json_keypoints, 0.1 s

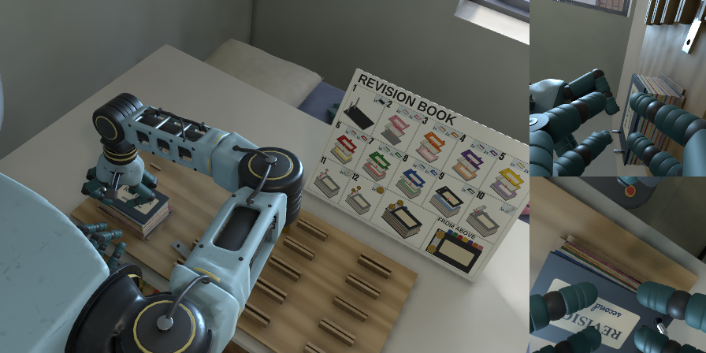R 355 95 83, -10 7 -99, -46 88 11, 24, tips 19 -20 109, 19 20 109, -19 20 109, -19 -20 109. L 266 45 105, 99 -7 -10, -11 -17 -98, 17, tips 19 17 131, 19 -16 131, -19 -16 131, -19 16 131. Base. Camera -67 -373 897, 60 24 -77, 47 -88 9
{"right": {"points": [367.8, 86.5, 202.1, 365.5, 75.7, 80.6, 345.1, 114.2, 85.5], "thumb": [18.6, -20.2, 108.9], "index": [18.6, 19.8, 108.7], "middle": [-18.6, 19.5, 109.0], "ring": [-18.6, -19.6, 109.0]}, "left": {"points": [147.1, 53.1, 116.6, 264.3, 41.9, 86.9, 268.3, 48.3, 122.9], "thumb": [18.7, 16.5, 131.1], "index": [18.6, -16.4, 130.8], "middle": [-18.6, -16.4, 130.8], "ring": [-18.6, 16.0, 130.9]}, "base": [0.0, 0.0, 0.000]}

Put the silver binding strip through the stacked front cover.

{"right": {"points": [360.6, 29.9, 194.5, 375.9, 32.7, 73.4, 342.6, 61.3, 78.0], "thumb": [18.6, -20.6, 108.8], "index": [18.6, 19.5, 108.6], "middle": [-18.6, 20.0, 108.9], "ring": [-18.6, -20.0, 108.9]}, "left": {"points": [147.1, 52.9, 116.5, 264.3, 41.9, 86.7, 268.2, 48.2, 122.9], "thumb": [18.7, 16.9, 131.1], "index": [18.6, -16.4, 130.7], "ring": [-18.6, 16.1, 131.0]}, "base": [-0.1, 0.0, 0.000]}
